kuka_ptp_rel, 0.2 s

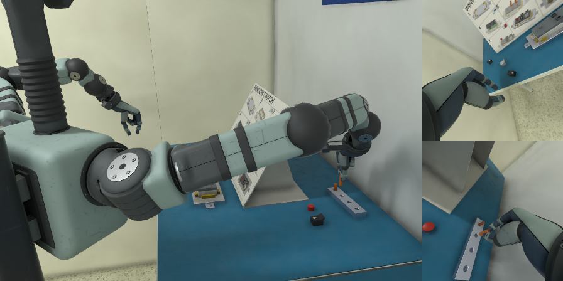R joints 120 53 46 63 40 -33 -94, 602 -416 81, 1 0 -100, 87 49 1, 0, tips 13 32 105, 14 48 105, 6 38 52, -8 36 47. L joints 147 64 53 123 60 -5 -51, 461 254 149, 0 0 -100, -94 35 0, 8, tips 13 -25 105, 13 -54 106, 5 -36 62, -8 -34 55. Torso joints 663. Base. Camera -273 -647 517, 74 57 -35, 59 -80 -6

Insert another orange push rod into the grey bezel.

R: PTP_REL {A1 7.39, A2 8.76, A3 1.46, A4 12.47, A5 7.18, A6 6.29, A7 -1.85}
L: PTP_REL {A1 -0.10, A2 -0.07, A3 -0.02, A4 -0.05, A5 -0.08, A6 0.06, A7 0.00}
L: GRIP(8.1)
